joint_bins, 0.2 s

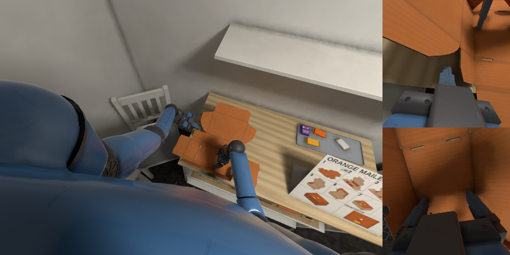R joints -23 2 84 13 -81 -67, 416 -18 19, 0 24 -97, 100 -2 0, 94. L joints 14 28 34 51 -76 -130, 562 165 27, 12 -74 -66, -98 2 -20, 0. Torso joints 788. Base. Camera 92 25 900, 45 18 -87, 37 -93 0

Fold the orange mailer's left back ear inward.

128 130 119 128 134 127 255 130 123 136 126 123 128 3 128 128 128 128
